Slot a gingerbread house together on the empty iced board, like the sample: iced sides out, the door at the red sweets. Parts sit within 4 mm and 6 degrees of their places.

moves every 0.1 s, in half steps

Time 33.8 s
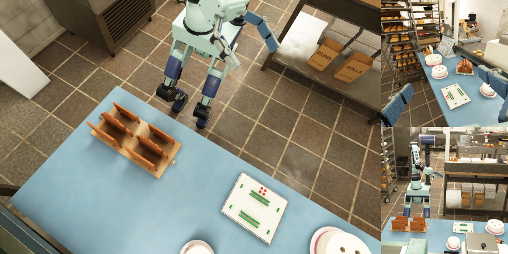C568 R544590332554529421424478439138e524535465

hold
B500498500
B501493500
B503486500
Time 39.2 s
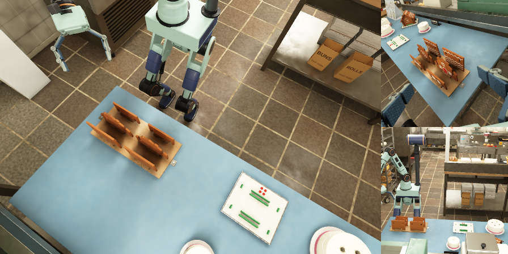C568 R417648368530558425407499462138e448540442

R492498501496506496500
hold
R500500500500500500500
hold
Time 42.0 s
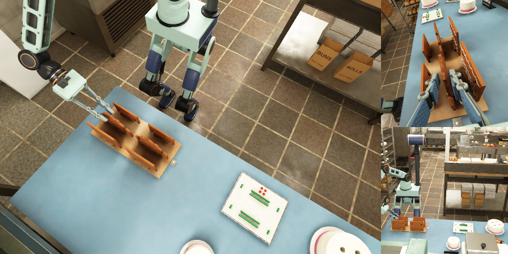C568 R428680336569560459450500414025e420575411

R523520484
R513512491
R504504498
hold
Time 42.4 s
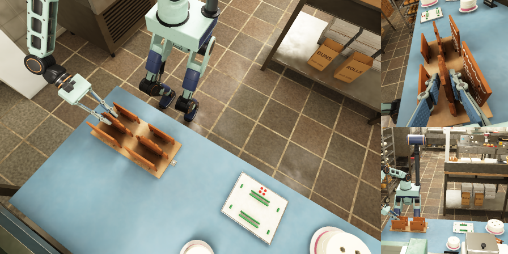C568 R430682334569560459449500414025e421576409

R500498500500502500475
R500500500
hold
hold
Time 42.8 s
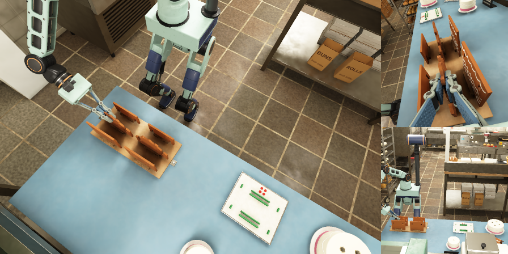C568 R430682334569560459449500414007e421576410

hold
hold
R500498500
R500482500
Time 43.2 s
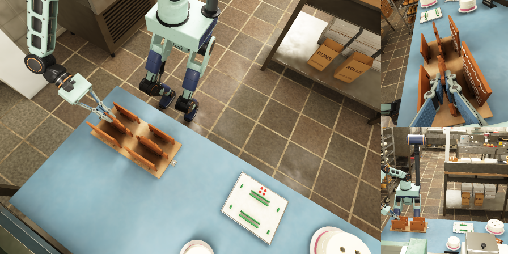C568 R430681334569560459449500414006e421576410

R500464500
R500446500
R500434500
R500416500
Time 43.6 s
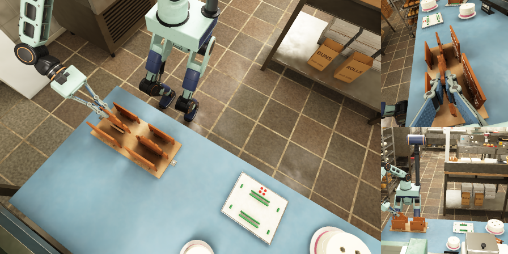C568 R430669334568560459449500414006e424569412

R500402500
R500398500
R500402500
R502420500500498498500
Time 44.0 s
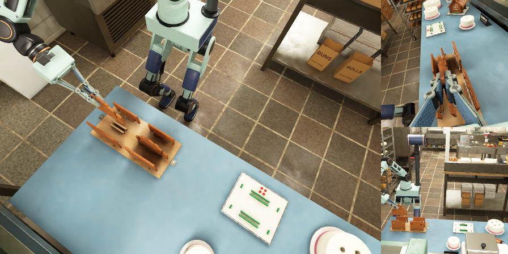C568 R430649334568560459449500414006e432558417

R500442500
R500468498
R500490500
hold
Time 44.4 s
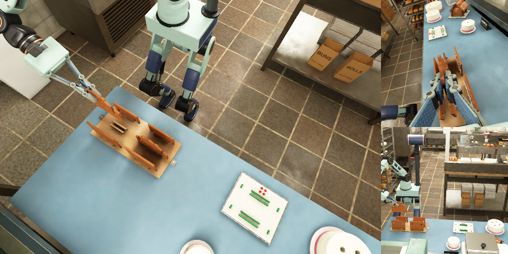C568 R430641334569560459449500414006e434556418

hold
hold
B500502500
B500505500
B500509500
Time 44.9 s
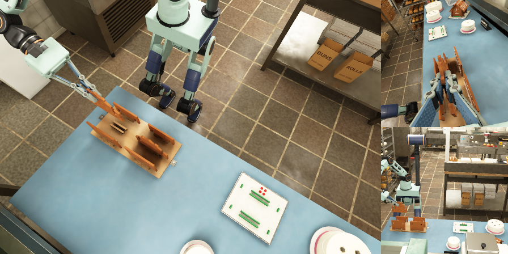C568 R431642334569560459449500414006e435556417

B499512500
B499515500
B499518500
B499522500
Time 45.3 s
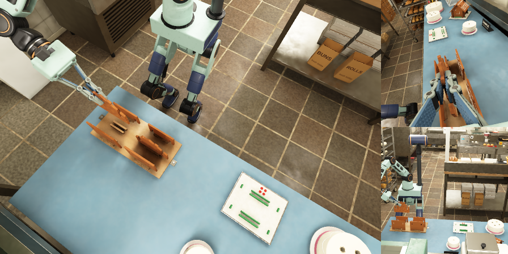C568 R437642331569560459449500414006e441556415

B499525500
B499527500
B499529500
B499531500
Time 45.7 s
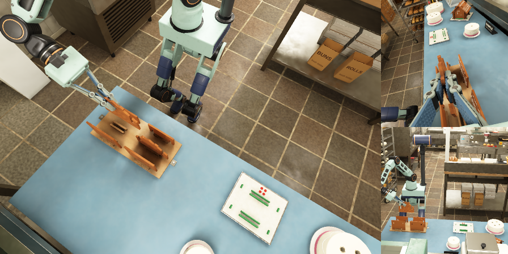C568 R447642326569560459449500414006e451556410

B499533500
B499535500
B499537500
B499537500
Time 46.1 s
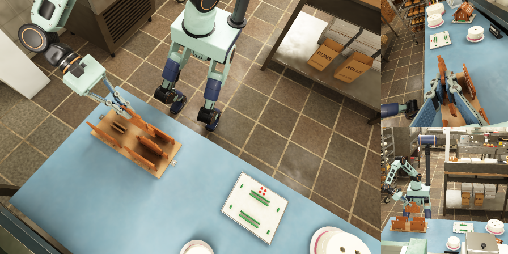C568 R461642319569560459449500414006e465556403

B498538500
B498539500
B499539500
B499539500
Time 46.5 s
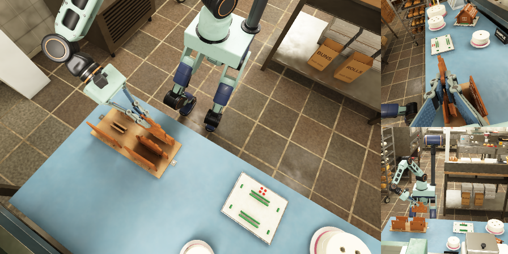C568 R476642312569560459449500414006e480556396

B498538500
B498537500
B499536500
B499535500
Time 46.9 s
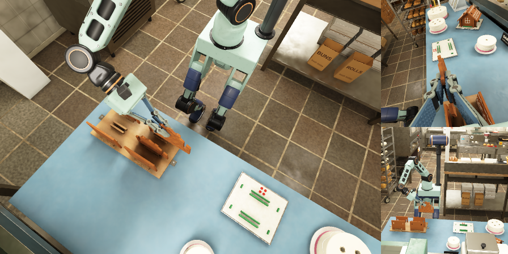C568 R491642305569560459449500414006e495556389

B499533500
B499531500
B499529500
B499527500
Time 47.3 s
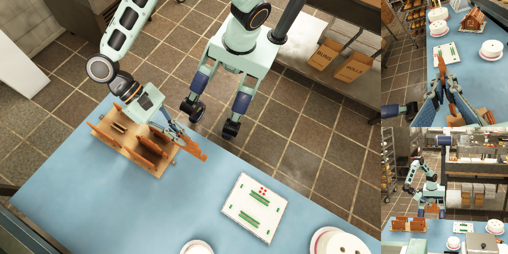C568 R503642299569560459449500414006e507556383

B499524499
B499521499
B499518500
B499515501
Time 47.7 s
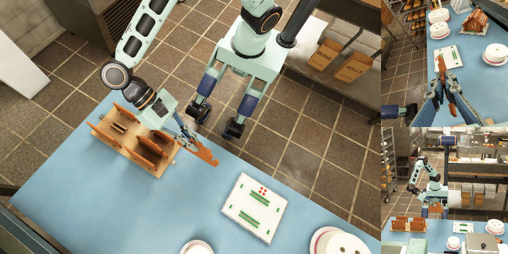C568 R511642295569560459449500414006e516556379

B500511500
B500508500
B500505500
hold
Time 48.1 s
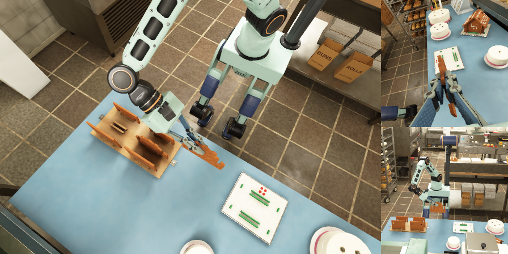C568 R515642293569560459449500414006e519556377

hold
hold
hold
R521508488
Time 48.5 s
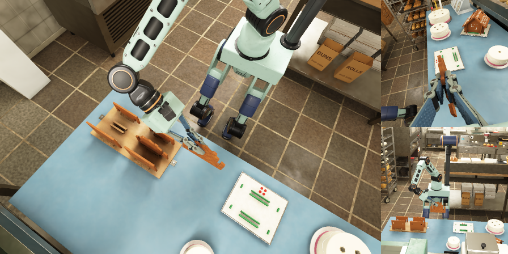C568 R515642293569560459449500414006e519556377

R546516474
R569526462500502500500
R578532456
R582536455
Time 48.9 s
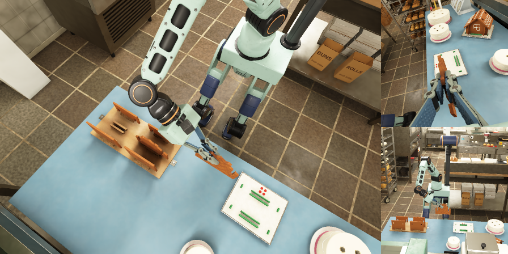C568 R528647286569559459448500414006e523555373

R584540455500502500500
R586540457
R586538459498502500500
R587540463
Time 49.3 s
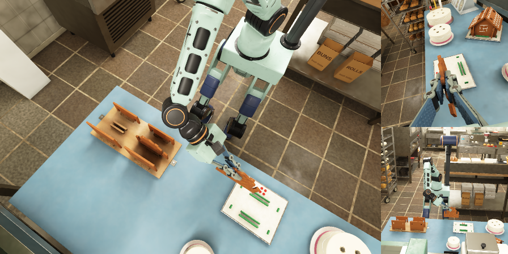C568 R547656276569559458448500415006e526557367

R589540465500502500500
R589538465
R589538465500502500500
R579544470
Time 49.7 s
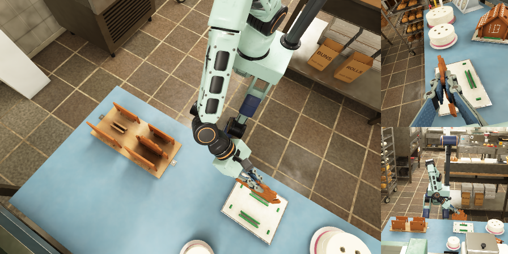C568 R567665269568559457447500415006e529560359

R564548477498502500500
R537546485
R515540493
R502524498
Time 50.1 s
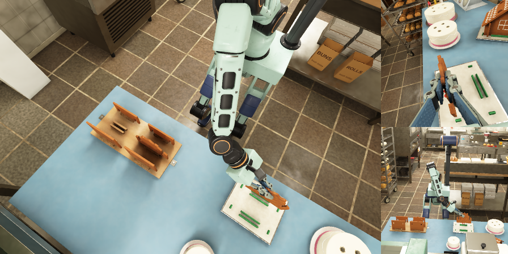C568 R576675266568559456446499416006e528566353

R498506500
hold
hold
hold
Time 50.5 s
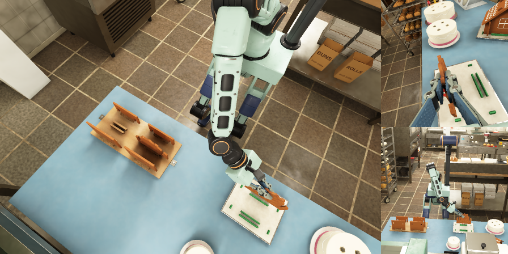C568 R576675265568559456446499416006e528567353

R498504500
R498510498502500500500
R496512498
R498510498502500500500
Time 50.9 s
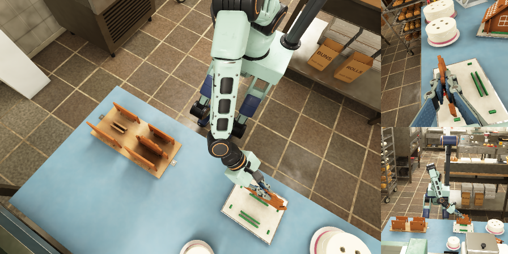C568 R576677265568560457446500416006e528568352

R498510500
R500512500
R500512500
R500510500
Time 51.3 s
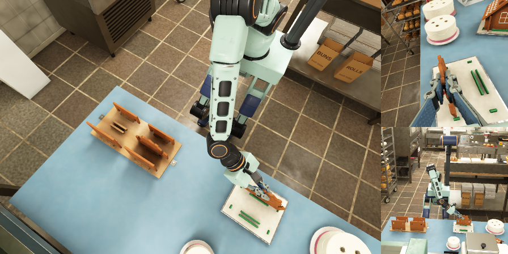C568 R576680265568560457446501416006e527570351

R498510500
R498508500
R500504500
hold
hold
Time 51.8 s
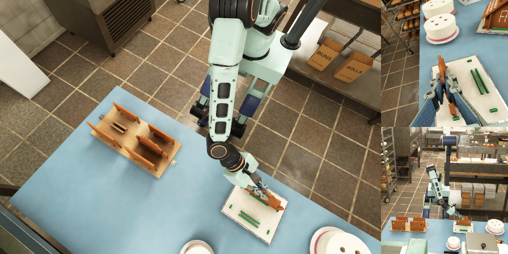C568 R575681265568560457446500416006e527571350

R500500500500500500516
hold
hold
hold
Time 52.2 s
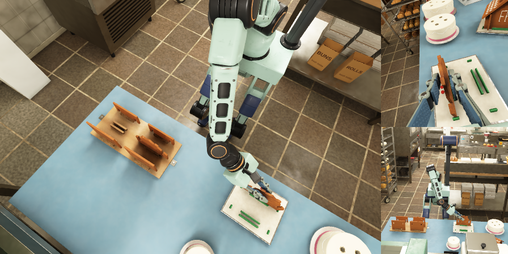C568 R575681265568560457446500416022e527571350

Re492504503
Re481508508
Re475510512
R494496503500500500526e477506514
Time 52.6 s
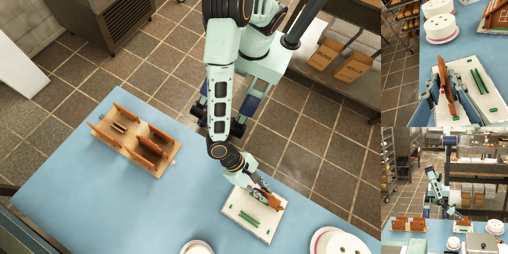C568 R575681265568560457446500416022e523572352

R479480514e486488523
R458464525500502500500
R439448533500506500500
R433442529502512500500
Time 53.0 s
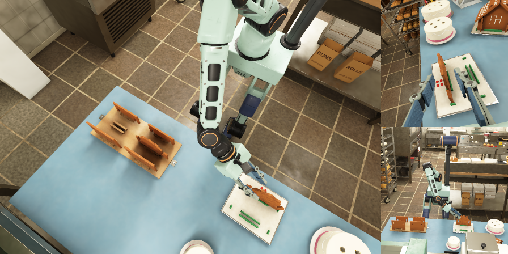C568 R565672270566560455443500418048e521566359

R441448511504522500500
R451458492504532500500
R453464484504536500500
R455464484504538500500
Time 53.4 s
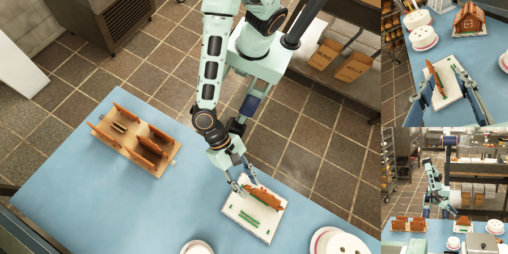C568 R554663269553562442425502434048e524557368

R455466484504538500500
R455468484504536500500
R455468484506536501500e535468519
R457468484504536500500e537470517
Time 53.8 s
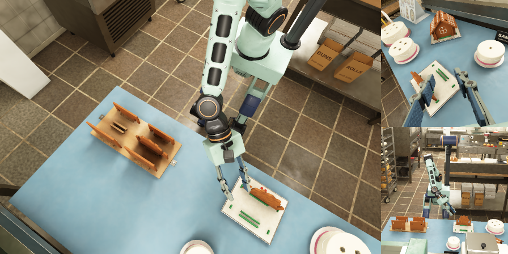C568 R544656266535564432410504457048e530550374

R459472487504538500500
R457474486504538500500
R457474484504536502500
R459476485504536502500
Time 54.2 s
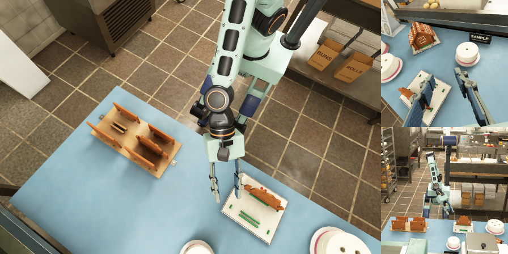C568 R535651262515567427401504484048e537545377

R459478487504538500500
R459480487504538500500
R457480486504538502500
R459482487504538502500e502498500
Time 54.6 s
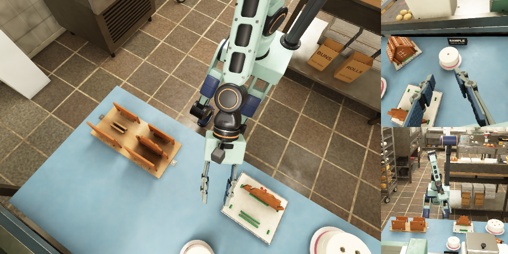C568 R526646260494569428401504512048e542543377

R461484489504538502500e502500496
R459484491504538502500e513500489
R466488493504536500500e519500484
R466490499504536502500
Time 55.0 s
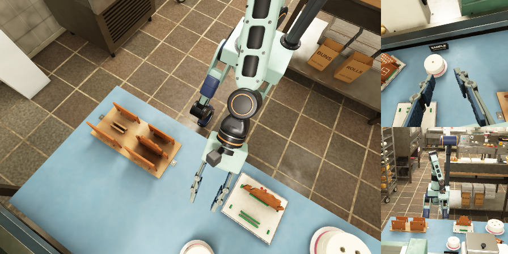C568 R519644258476571434407502536048e543543375

R468494501504536502500
R471498506502538502500
R473502510502538504500
R475504512502538504500
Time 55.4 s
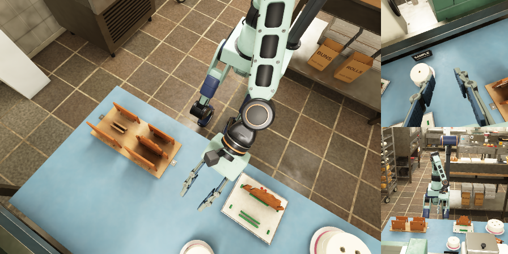C568 R511643260455571446423499563048e546544371

R477508516500538504500
R478510522500536504500
R482512527500536504500
R484516529500538504500
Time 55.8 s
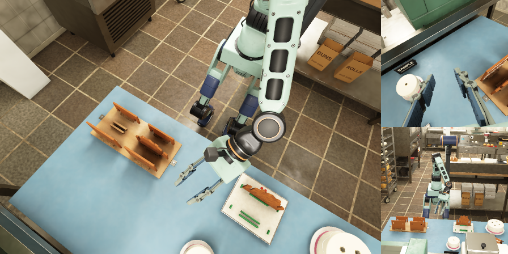C568 R507646265440570460443498582048e548546365

R486518529499538506500
R485518531501538506500
R487518533499536506500
R487520535499536506500
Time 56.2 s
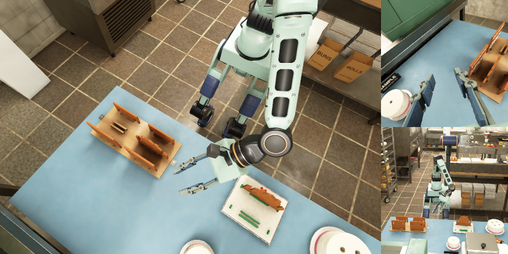C568 R504649271430567476465497594048e550551358

R485520535499538506500
R485520533499538506500
R487520533500538504500
R487520535500536504500
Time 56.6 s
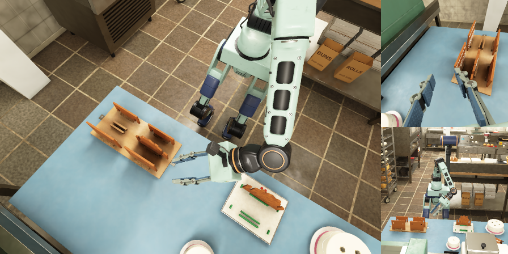C568 R501653278423564497493496600048e551556351

R487520535499536506500
R485522535499538506500
R485528535499538506500
R485532539499536506500
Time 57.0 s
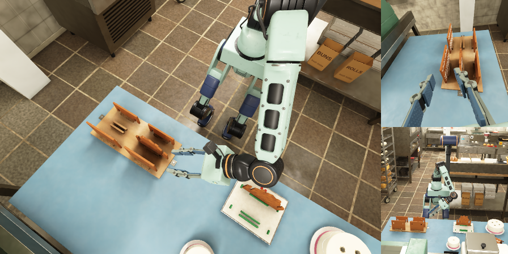C568 R497659287423560521525498597048e550564344

R485538541500536504500
R480544545500536504500
R470552548500532504500
R464550545500524504500
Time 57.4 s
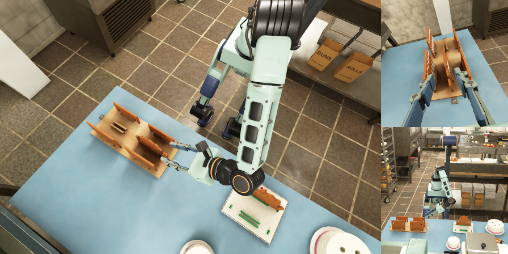C568 R492669297429558539548499588048e547573338

R465540535500514502500
R474526520
R485512509
hold
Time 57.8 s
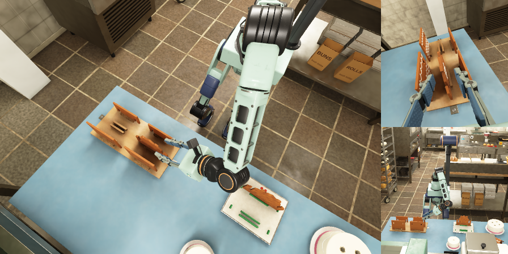C568 R487674301430558542551500586048e544576337

hold
R483508507500500500477e484506503
R465520513
R456528520
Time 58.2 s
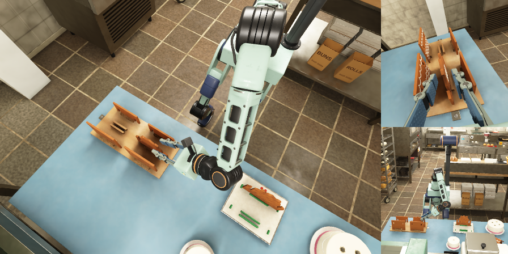C568 R482677302430558542551499586029e541577338

R462528519
R468524519
R475520516
R485512509
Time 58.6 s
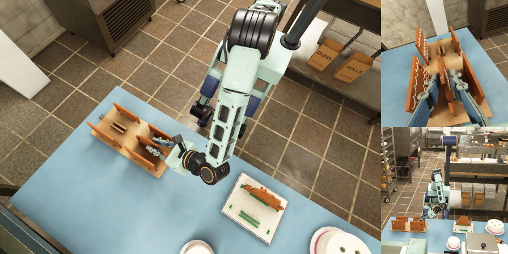C568 R476681306430558542551499586025e537579338

hold
hold
R500500500500500500475
R500500500
